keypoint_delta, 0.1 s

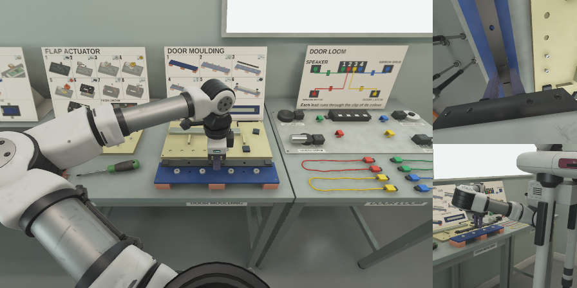R 1 447 383, 0 100 0, 0 0 100, 23. Base. Head 0 44. Camera 509, 0 69 72, 100 0 0

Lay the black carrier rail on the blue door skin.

R500504494500500521500500475 B500500500
